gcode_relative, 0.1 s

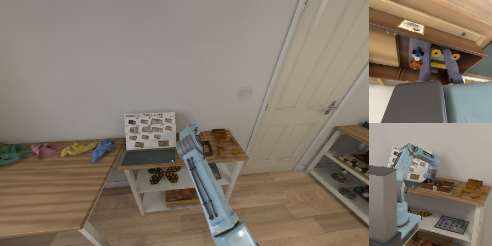R 731 49 854, 1 1 -100, -49 87 1, 25. Base. Camera 29 176 1536, 85 -8 -52, -10 -100 0

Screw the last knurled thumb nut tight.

G91 G1 X1.3 Y1.7 Z0.6 A-0.4 B0.3 C12.6 S24.6
